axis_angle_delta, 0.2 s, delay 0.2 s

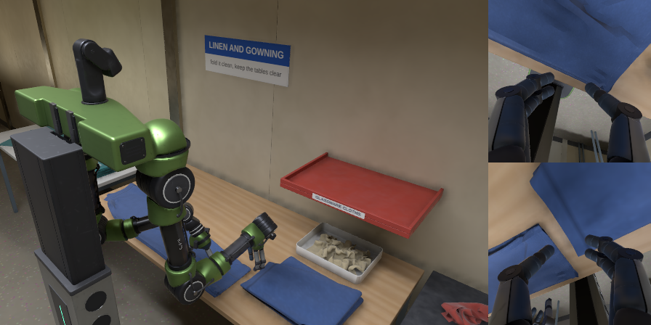R 484 -200 115, 0 0 -100, -42 -91 0, 45, tips 0 -32 146, 12 31 147, -12 30 147. L 344 -27 94, -5 1 -100, 35 -93 -3, 46, tips 0 32 145, 12 -31 146, -12 -31 147. Base. Camera -408 -942 1107, 67 61 -43, 67 -74 1

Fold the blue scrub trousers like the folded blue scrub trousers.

right position: 2.4 8.0 -1.8; rotation: 0.02 0.02 1.00 14.4; gripper: 4.5; thumb: 0.0 -0.1 0.0; index: 0.0 0.0 0.0; middle: 0.0 0.0 0.0
left position: 0.5 -5.1 -1.2; rotation: -0.10 -0.15 -0.98 11.4; thumb: 0.0 0.0 0.0; index: 0.0 0.0 0.0; middle: 0.0 0.0 0.0
base: 0.0 0.0 0.0
